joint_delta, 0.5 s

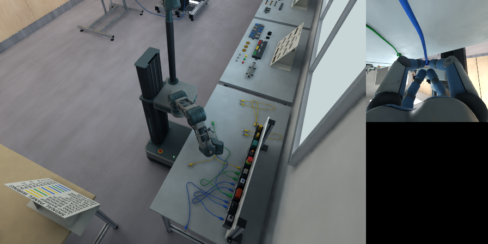R joints 62 -23 58 88 -74 82 -146, 356 -186 73, -53 61 -59, -81 -16 57, 12, tips 0 -19 157, 19 0 157, 0 12 155, -15 0 155. Torso joints 579. Base. Camera 587 -1026 1385, -25 54 -81, 91 42 -1

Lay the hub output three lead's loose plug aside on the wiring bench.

R562418541463534502469496t500505498i494500497m500501500r499500500 B500500500
